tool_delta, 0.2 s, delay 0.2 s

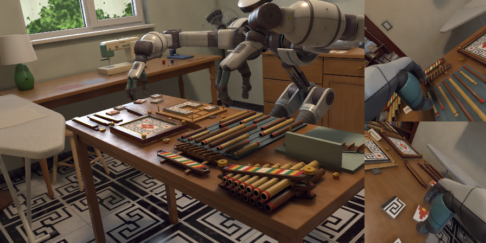R -267 419 1812, -1 100 0, -50 0 -87, 72, tips 22 13 153, 30 105 155, 6 104 154. L 139 288 1094, 0 100 0, 83 0 56, 58, tips 22 -19 153, 30 -97 155, 6 -97 155. Base. Camera 1265, -3 31 95, 99 10 0

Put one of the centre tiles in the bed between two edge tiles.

R500500501500500501467t501515498i500489499m500493499 L500500500500500500499t500500500i500500500m500500500 B500500500
